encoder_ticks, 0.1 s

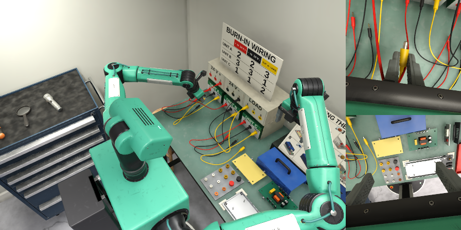R joints 97 21 -69 78 -89 114 -121, 644 -94 1216, 0 0 -100, 0 -100 0, 110. L joints 85 74 -88 115 70 -69 44, 580 406 998, 41 0 -91, 1 -100 0, 14. Torso joints 660. Base. Camera 1 -417 2004, 29 60 -75, 86 -50 -7
3149,2282,1267,2933,1039,3350,667,110,3010,2892,1044,3354,2850,1258,2554,14,660,0,0,2048

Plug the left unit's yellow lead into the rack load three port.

3150,2282,1267,2932,1040,3351,667,110,3030,2808,1030,3339,2833,1231,2623,8,660,0,0,2048
